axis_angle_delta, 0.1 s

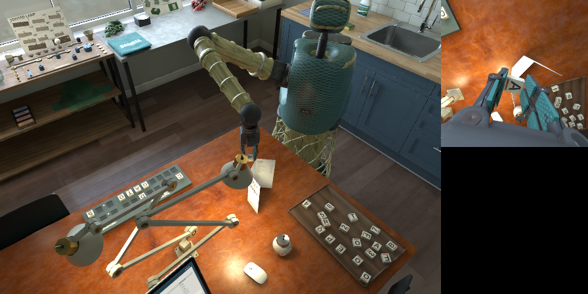R 669 -160 298, 0 1 -100, -42 91 1, 35. Base. Camera 1584 134 1301, -64 -30 -71, -40 92 -3

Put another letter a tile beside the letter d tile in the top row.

position: 1.5 -6.0 -1.0; rotation: -0.07 -0.03 -1.00 5.6; gripper: 2.2
